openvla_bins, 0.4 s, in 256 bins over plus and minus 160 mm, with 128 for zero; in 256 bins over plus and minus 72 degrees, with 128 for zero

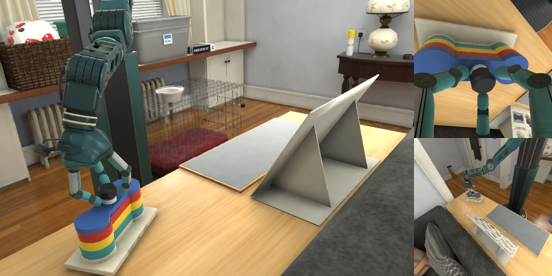R -210 107 709, 21 79 58, 55 -59 60, 45, tips 0 -32 153, 27 15 152, -27 15 152. Base. Camera 490, -5 -92 -38

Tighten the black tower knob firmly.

128 128 127 126 91 112 55 128 133 127 123 125 127 132 126 127 128 128 128
